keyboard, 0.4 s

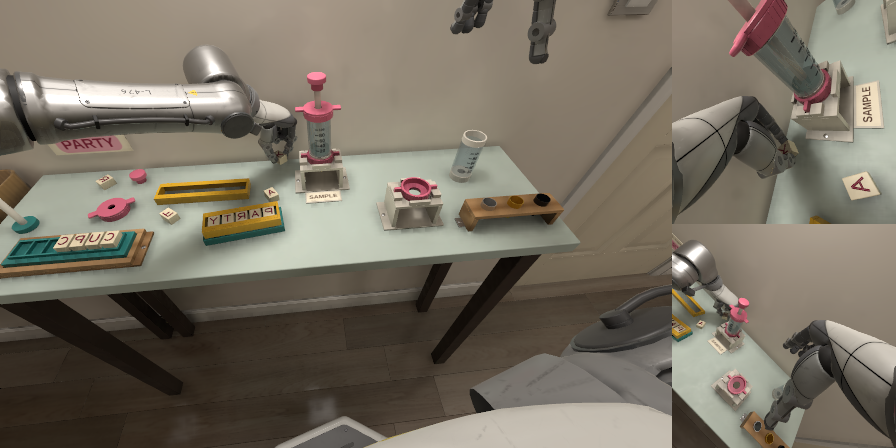R 192 111 404, 0 100 0, -35 0 94, 104, tips 9 -10 133, 25 112 135, 7 113 135, -11 113 131. L -131 399 570, -11 99 10, -69 0 -72, 6, tips 16 -35 133, 17 -68 135, 7 -47 71, -11 -45 62. Base. Camera 448, 0 75 66, 100 0 0

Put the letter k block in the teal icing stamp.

L> a5 r2 s4 q1 x6 middle 0 -1 -2 ring 0 -1 -1
